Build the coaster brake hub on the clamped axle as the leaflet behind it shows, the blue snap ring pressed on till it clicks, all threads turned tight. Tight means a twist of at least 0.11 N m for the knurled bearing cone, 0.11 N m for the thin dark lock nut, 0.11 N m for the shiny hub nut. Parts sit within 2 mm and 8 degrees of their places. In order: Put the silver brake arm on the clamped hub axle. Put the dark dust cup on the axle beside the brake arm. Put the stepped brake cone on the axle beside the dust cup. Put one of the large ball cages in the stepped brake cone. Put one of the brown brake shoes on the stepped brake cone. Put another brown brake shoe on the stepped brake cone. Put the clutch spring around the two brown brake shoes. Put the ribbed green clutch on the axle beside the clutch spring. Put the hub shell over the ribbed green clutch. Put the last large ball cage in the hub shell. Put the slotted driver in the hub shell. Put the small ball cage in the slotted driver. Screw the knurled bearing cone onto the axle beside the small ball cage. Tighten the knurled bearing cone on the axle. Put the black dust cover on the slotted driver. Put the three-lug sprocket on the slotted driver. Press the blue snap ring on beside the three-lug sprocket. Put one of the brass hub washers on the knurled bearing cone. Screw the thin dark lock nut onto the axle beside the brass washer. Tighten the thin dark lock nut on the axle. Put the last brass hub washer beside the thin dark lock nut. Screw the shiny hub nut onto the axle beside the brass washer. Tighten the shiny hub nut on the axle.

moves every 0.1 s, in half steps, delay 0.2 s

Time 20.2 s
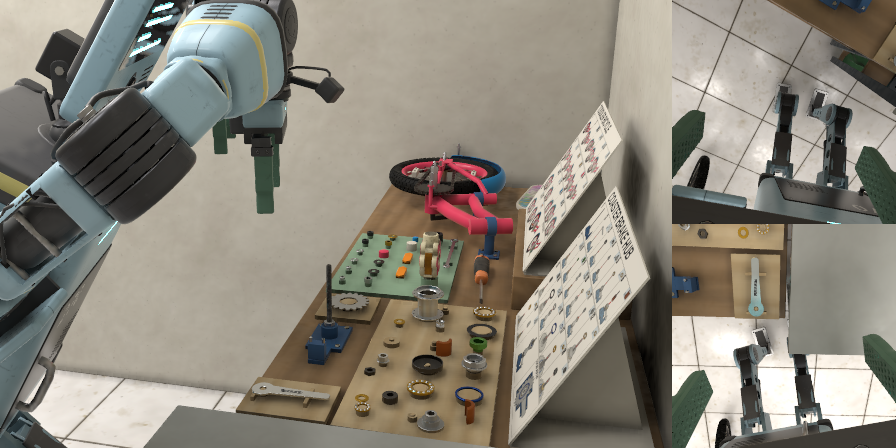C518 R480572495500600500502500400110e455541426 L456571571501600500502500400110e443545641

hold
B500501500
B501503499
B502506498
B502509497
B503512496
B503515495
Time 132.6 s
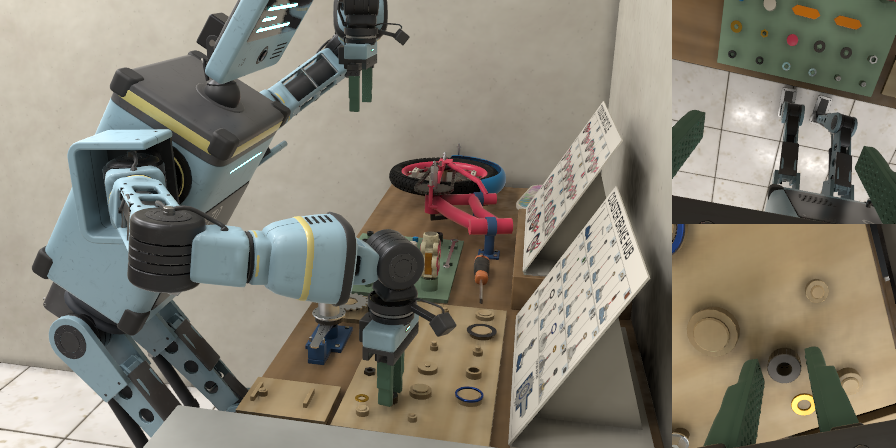C518 R522652506500600501460501408031e447587489 L515571663500600500476500403110e510550732

hold
hold
hold
hold
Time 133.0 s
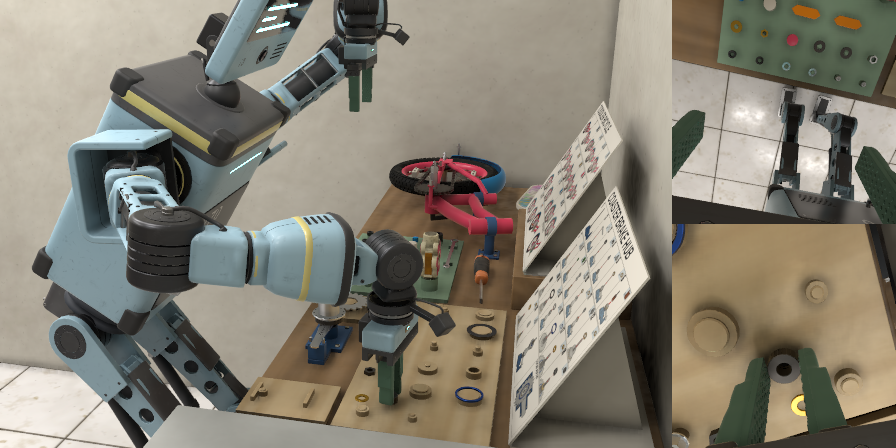C518 R522652506500600501460501408022e447587489 L515571663500600500476500403110e510550732

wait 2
R499476502e502484501
R498452508500498500500
R490444526500488500500
R480452550500478500500
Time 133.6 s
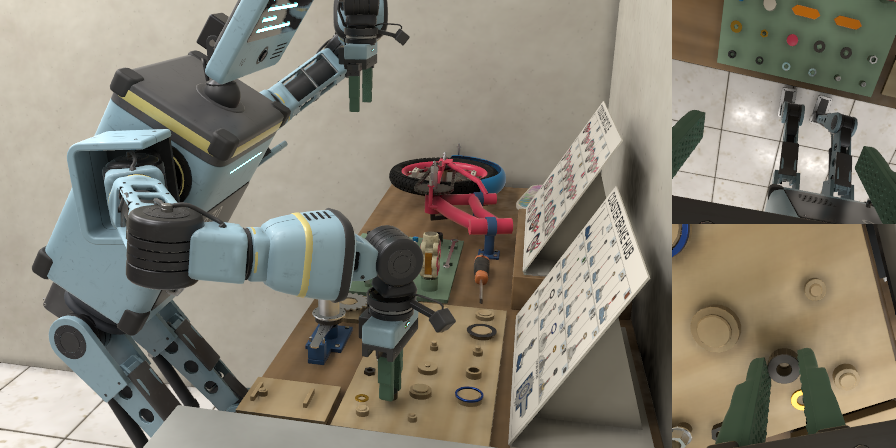C518 R522647507501600501461501408021e446584489 L515571663500600500476500403110e510550732

R471452571500468500500
R465450583499462502500
R464446587499460502500
R465446590500460500500
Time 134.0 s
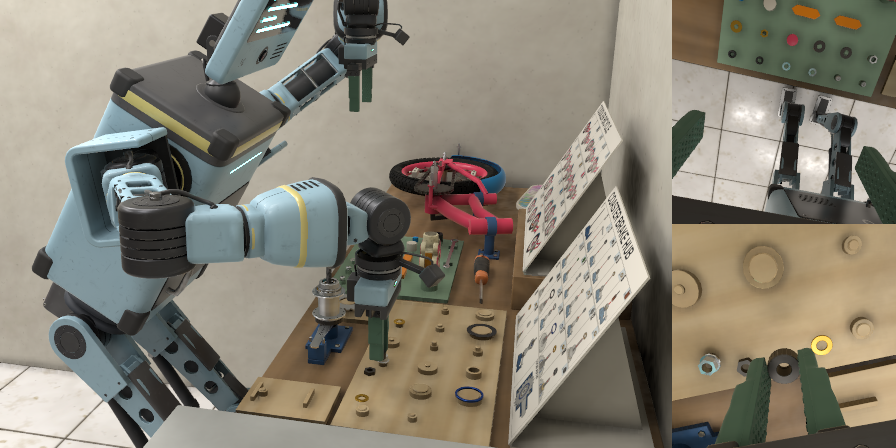C518 R517637518501600500478501402021e445582489 L515571663500600500476500403110e510550732

R464446591502460501500e516474509
R462448591502460501500e521468513
R463446589502460501500e526466517
R465446590500460500500
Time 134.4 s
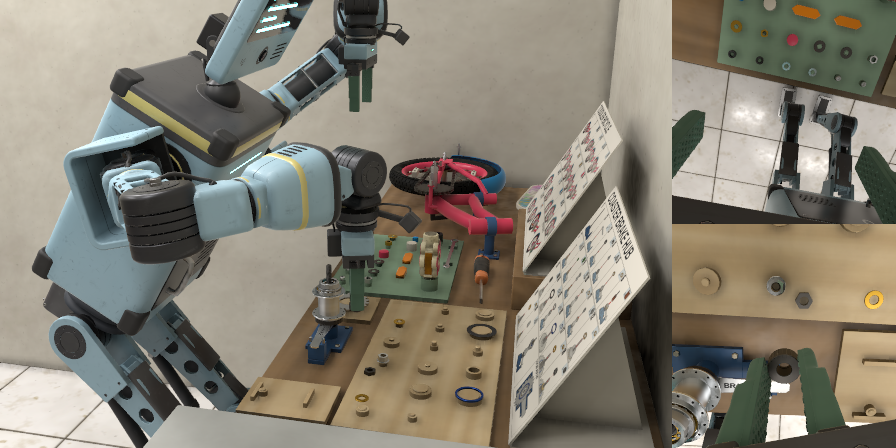C518 R508625539501600500511500401021e448576490 L515571663500600500476500403110e510550732

R467450584499462502500
R469456576501466503500
R478468556502476501500
R487480534500486500500
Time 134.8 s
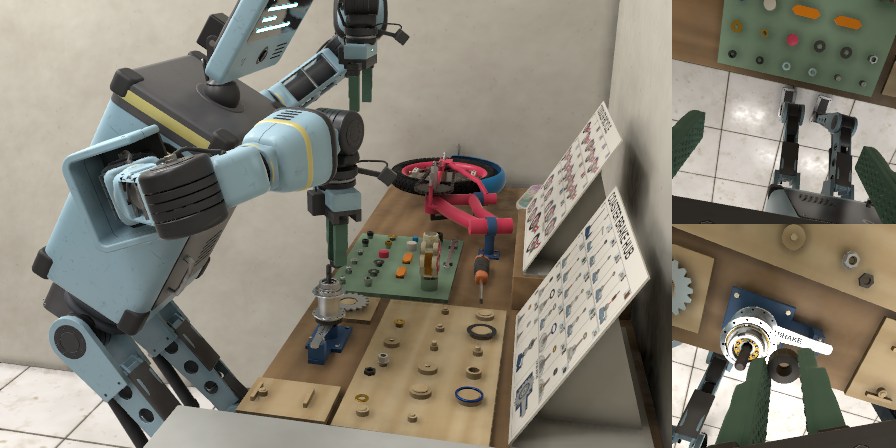C518 R501615555500600500535500407021e453571494 L515571663500600500476500403110e510550732

R493490515500494500500
hold
R500500500502500501500
hold
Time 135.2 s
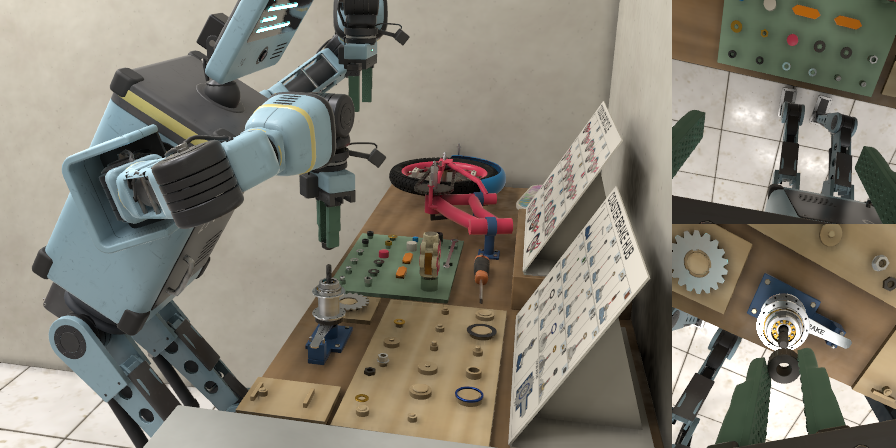C518 R499611562500600500544500410021e457567497 L515571663500600500476500403110e510550732

R502504501
R500518500
R500532500500498500500e501510498
R498534499e499508497
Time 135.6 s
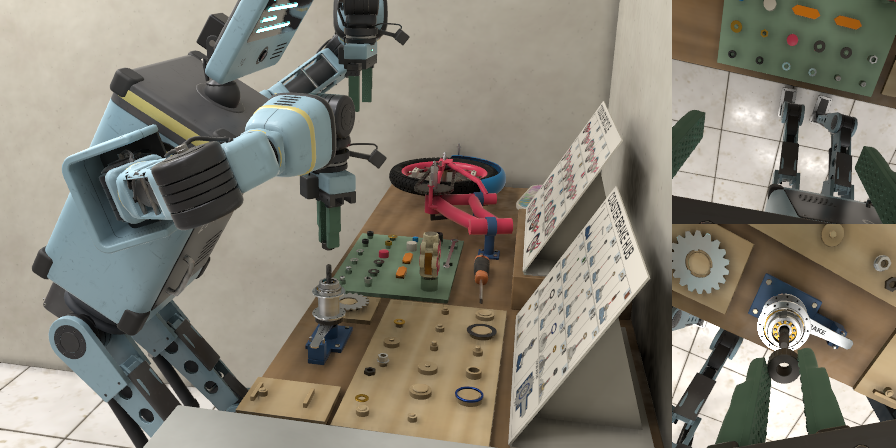C518 R499613562500600501544501410021e457568497 L515571663500600500476500403110e510550732

R500528500
R500524500
R500524500
R500530500
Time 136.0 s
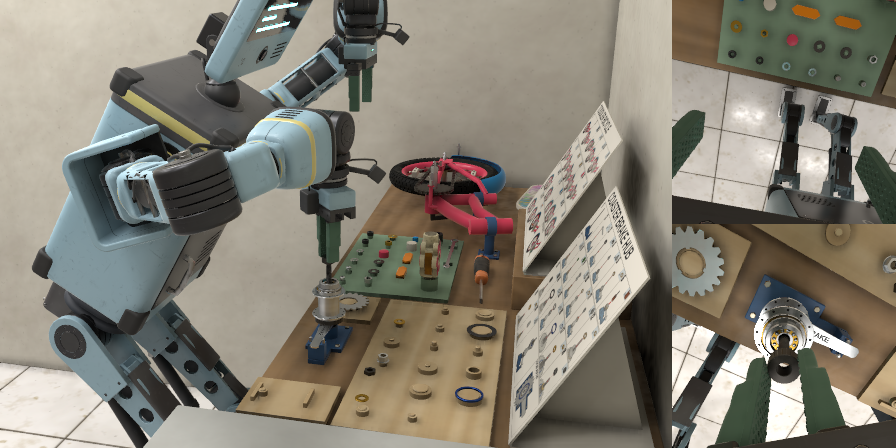C518 R499619562500600501545501411021e457570496 L515571663500600500476500403110e510550732

R500534500
R500528500
R500518500
R500508500
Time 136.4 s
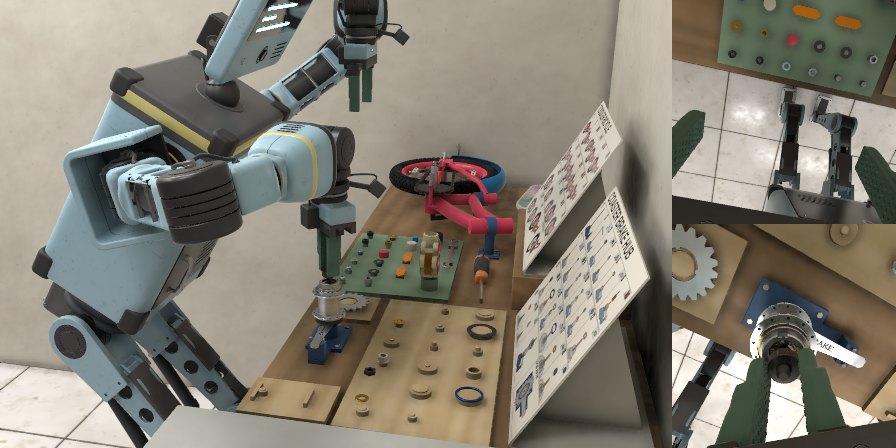C518 R499625562500600501545501411021e458573496 L515571663500600500476500403110e510550732

R500502500
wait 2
R500502500500546500500
R502502501500590500500e499490502
R502502501499608502500
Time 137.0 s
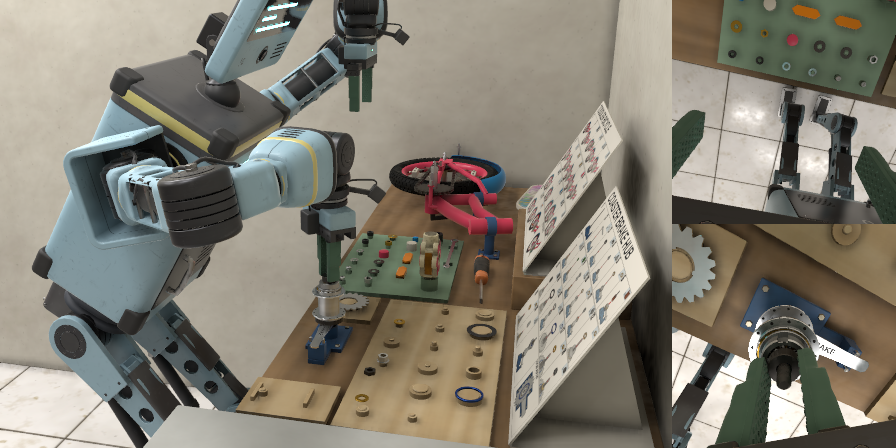C518 R499627562500600501542501409021e458574495 L515571663500600500476500403110e510550732

R502502501499610502500e499486502
R502502501500610500500
R502502501500610500500
R504502501500610500500e501486504
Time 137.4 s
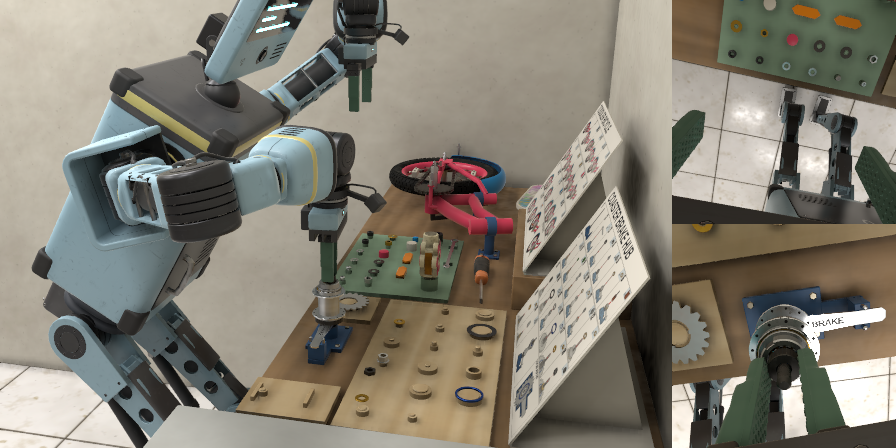C518 R499627562500600501465500406021e457572496 L515571663500600500476500403110e510550732

R504502501500610500500
R504502501500612500500
R504502501500612500500e501488504
R504500501500610500500
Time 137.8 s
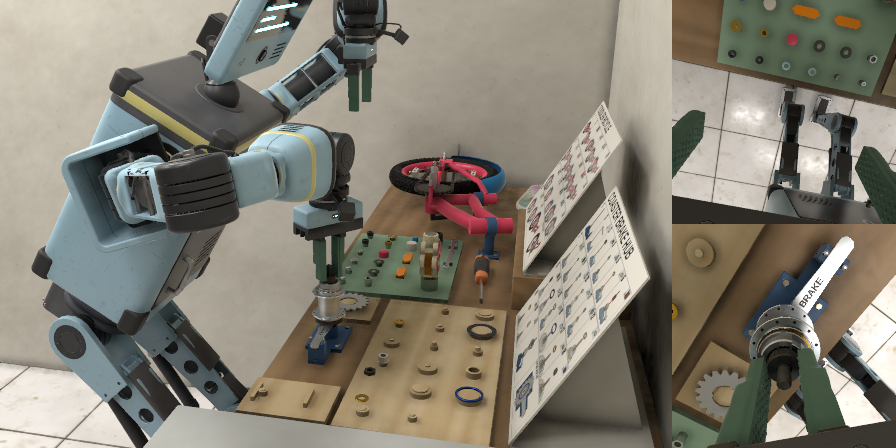C518 R499627562500600500412500452021e457570496 L515570663501600500476500403110e510550732

R504500501500610500500
R504500501502610501500e499488504
R506500502502610501500
R506500502502612501500
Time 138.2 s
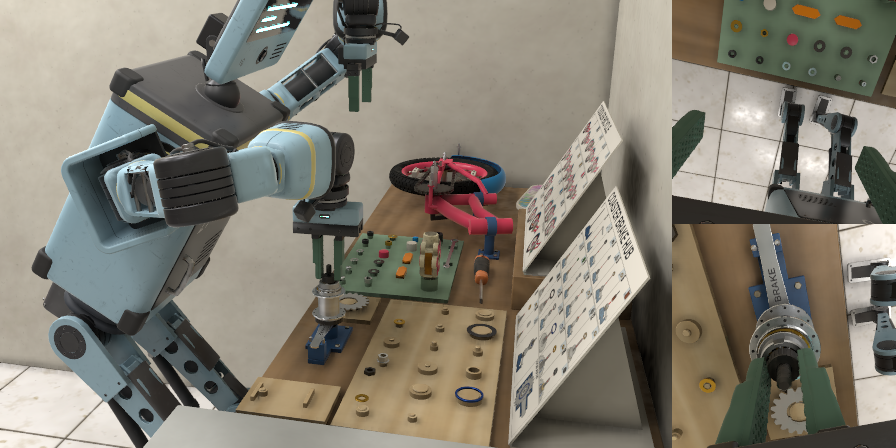C518 R499627562500600500405500531021e457568496 L515571663500600500476500403110e510550732

R504500501500612500500e499486504
R504500499500610500500
R504500499500610500500e497484503
R504500499500610500500
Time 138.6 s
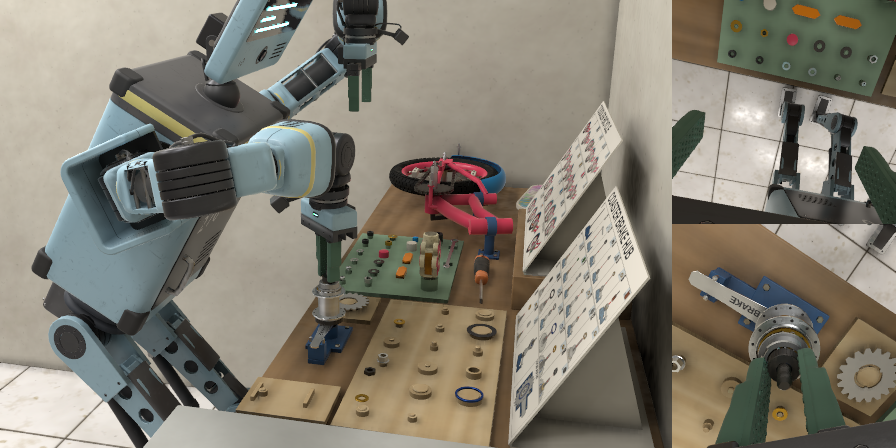C518 R498627562500600500458500591021e457565497 L515570663500600500476500403110e510550732

R504500499501612498500e496484505
R504500499500612500500
R504500499500610500500
R504500499500610500500e498484506
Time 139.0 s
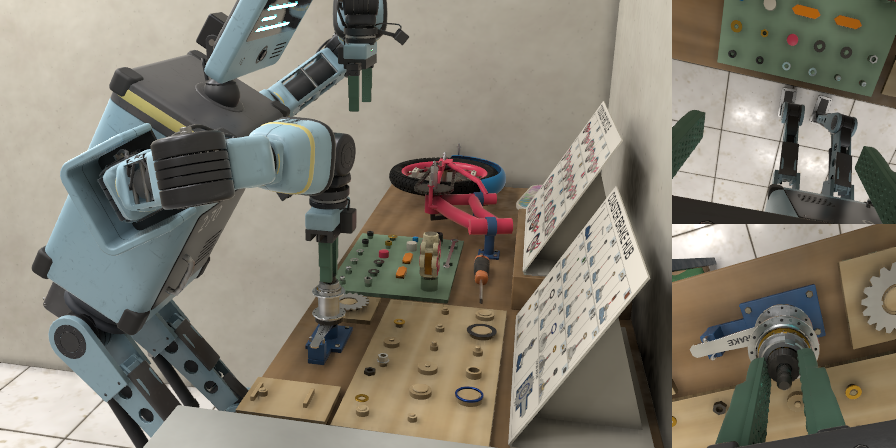C518 R498627562500600501536499593021e456562498 L515571663500600500476500403110e510550732

R504500499498612499500
R503500499498612499500
R503500499500602500500e498482508
R503500499500564500500
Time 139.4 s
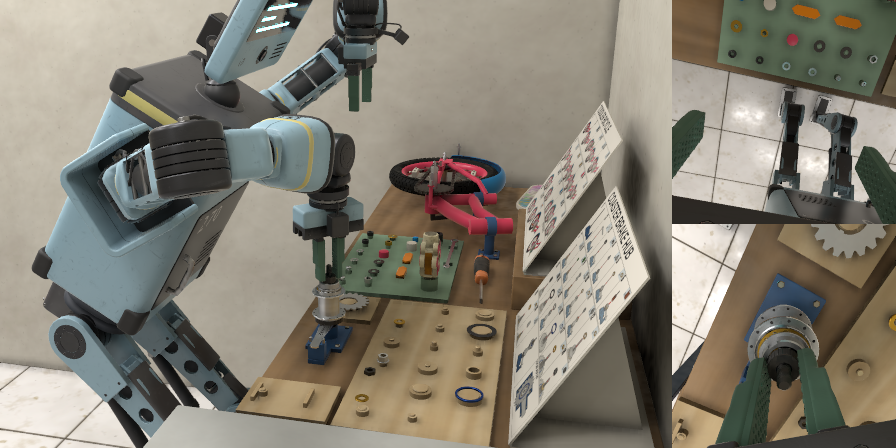C518 R499627562500600501593500537021e455559498 L515570663501600500476500403110e510550732

R503500499500526500500
hold
hold
R503500499500498500511
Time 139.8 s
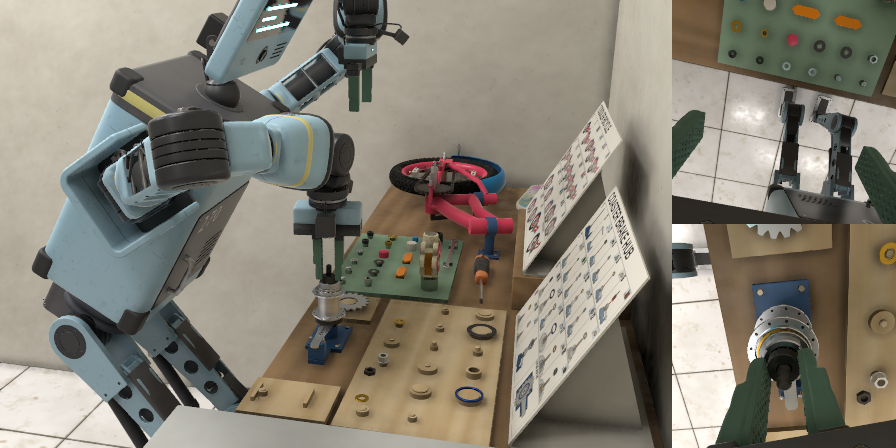C518 R499627562500600501599500488021e455557499 L515571663500600500476500403110e510550732

hold
hold
hold
R499500502500494500500
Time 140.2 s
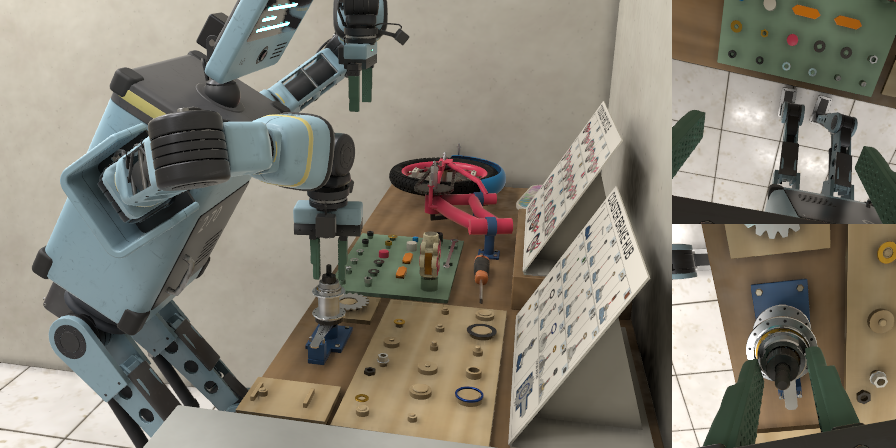C518 R499627561500600501599500489032e455557499 L515571663500600500476500403110e510550732

R499500502500458500500
R500500500500416500500
R501500498500398500500e503514497
R502500501500394500500
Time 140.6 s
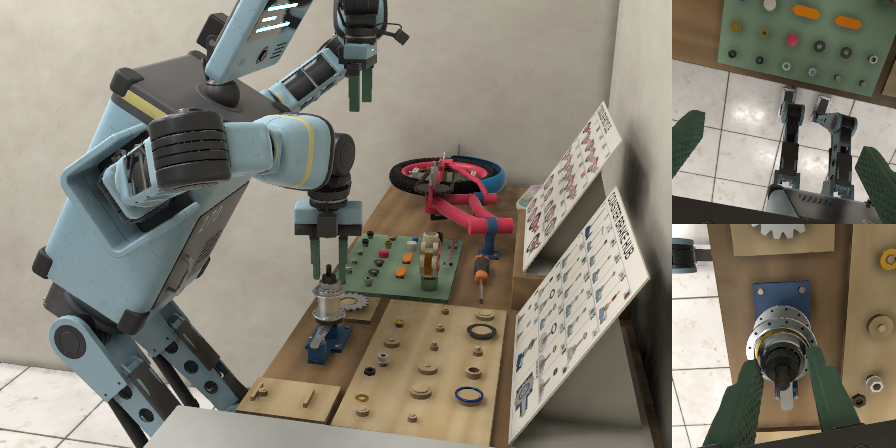C518 R499627562500600501600500502032e455558499 L515571663500600500476500403110e510550732

R501500503501394498500
R500500500499394497500e501512496
R498500499499394497500
R500500500500394500500
